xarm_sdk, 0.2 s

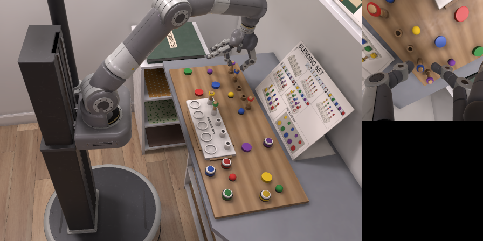R 630 256 147, -5 2 -100, -87 50 5, 36, tips 0 -31 176, 30 123 159, 0 28 178, -30 125 157. Base. Camera 179 -943 1098, 13 67 -73, 99 -12 7
arm.set_servo_cartesian([630.4, 256.3, 146.6, 177.1, -0.3, -119.9])
arm.set_gripper_position(198)
arm.move_thumb(0.0, -30.7, 176.1)
arm.move_index(30.3, 122.9, 158.6)
arm.move_middle(0.0, 28.2, 177.8)
arm.move_ring(-30.3, 124.8, 156.7)
base.move(0.0, 0.0, 0.0)

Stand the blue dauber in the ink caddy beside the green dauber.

arm.set_servo_cartesian([649.7, 284.8, 138.5, 177.3, 0.1, -119.9])
arm.set_gripper_position(197)
arm.move_thumb(0.0, -30.6, 176.1)
arm.move_index(30.3, 124.9, 157.3)
arm.move_middle(0.0, 27.6, 178.1)
arm.move_ring(-30.3, 125.0, 156.5)
